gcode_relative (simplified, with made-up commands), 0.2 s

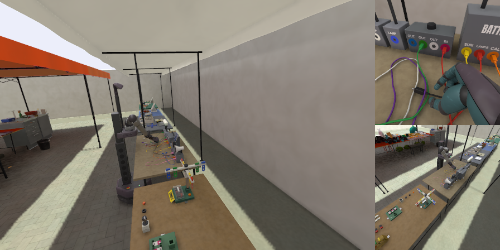R 400 -60 38, 4 56 -83, 100 -8 0, 8, tips 15 30 125, 15 64 126, 7 43 74, -10 40 66, -22 39 60. Base. Camera 226 -2296 882, 28 92 -27, 95 -30 -5

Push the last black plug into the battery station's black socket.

G91 G1 X3.4 Y-3.4 Z-12.0 A0.0 B0.0 C0.3 S0.3
M100 (thumb) 0.1 4.4 -0.6
M100 (index) 0.6 -4.4 -0.6
